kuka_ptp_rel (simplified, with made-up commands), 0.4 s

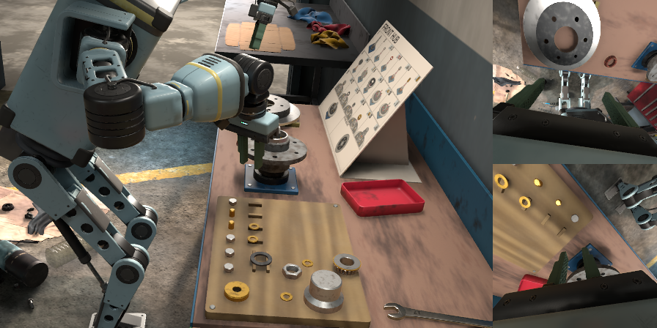R joints 109 79 -76 126 -88 85 -9, 407 -343 100, 8 13 -99, -82 57 1, 27. L joints 138 57 -95 110 -56 92 -123, 420 227 209, -23 -27 -94, 5 -96 27, 110. Torso joints 381. Base. Camera 346 -1474 654, 4 89 -45, 100 -1 7

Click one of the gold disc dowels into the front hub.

R: PTP_REL {A1 -5.22, A2 6.74, A3 -2.58, A4 -0.87, A5 -5.08, A6 0.14, A7 -7.44}
L: PTP_REL {A1 -0.02, A2 0.01, A3 -0.01, A4 -0.03, A5 -0.01, A6 0.01, A7 -0.05}
